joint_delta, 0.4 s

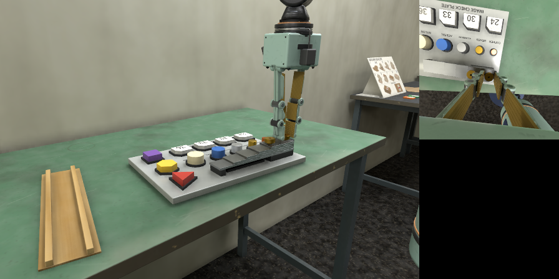R joints 59 23 140 0 17 34, 275 -409 939, 0 0 -100, -100 6 0, 32. Torso joints 107. Base. Camera 891 67 1153, -58 -76 -31, -79 61 0

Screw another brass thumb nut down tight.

R500500499500500500482 B500500500
